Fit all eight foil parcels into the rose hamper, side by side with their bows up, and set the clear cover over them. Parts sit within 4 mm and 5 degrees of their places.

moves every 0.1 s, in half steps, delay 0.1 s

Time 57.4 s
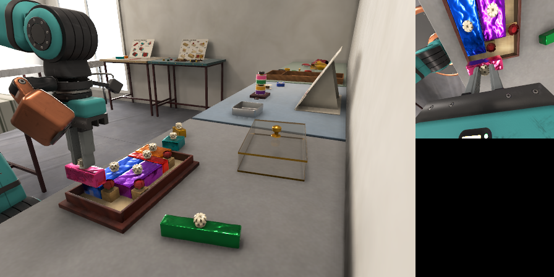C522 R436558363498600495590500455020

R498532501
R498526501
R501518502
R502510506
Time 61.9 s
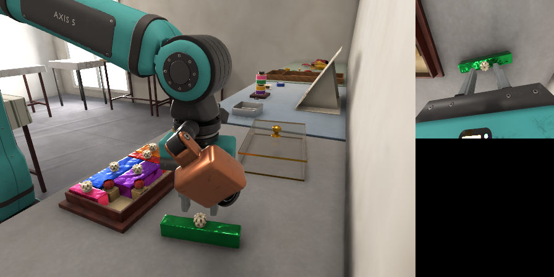C522 R494570341500600500597500478038

R500526500
R498514501
hold
hold
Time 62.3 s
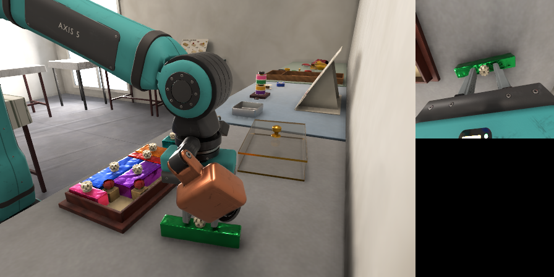C522 R494574340500600500597500478038

hold
R498498501500500500462
hold
hold
hold
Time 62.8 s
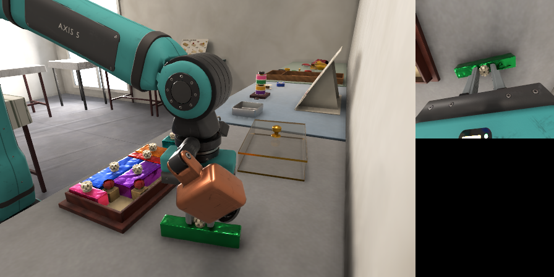C522 R494575340500600500597500478021

R498496501
R498486501
R498474501500498500500
R497454503500490500500
R495440506500480500500
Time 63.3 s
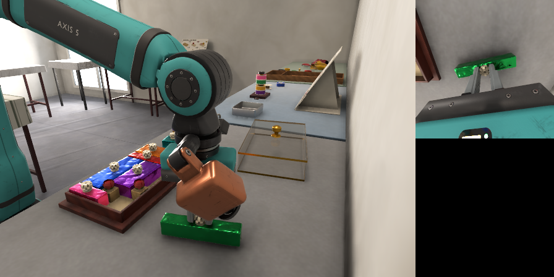C522 R494573340500600500598500478020

R493432511498468501500
R489432518498460501500
R485436527498456501500
R481442535498456499500
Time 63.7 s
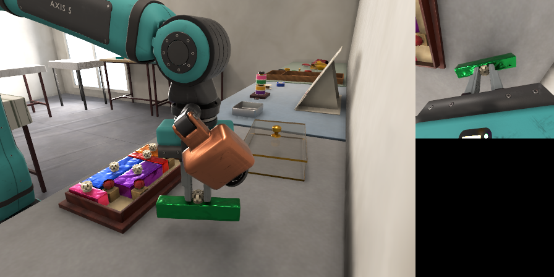C522 R493562342500600499600500495020

R478452544498456499500
R473460550498456501500
R471470557500454500500
R470480559500454500500
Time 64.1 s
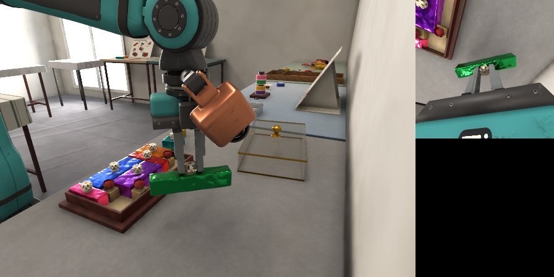C522 R489553350501600497597500524020

R469488562499456498500
R469492562499456498500
R469494562499456498500
R469498562500454500500
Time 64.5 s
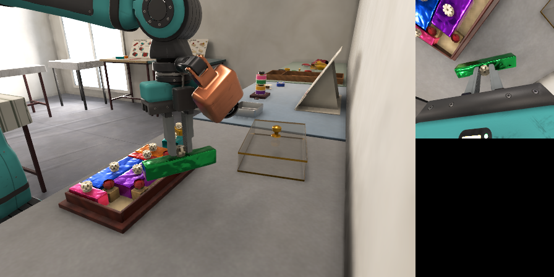C522 R484550361502600497586500551020

R469500562500456500500
R469502562499456498500
R467502562499456498500
R469504562499456498500
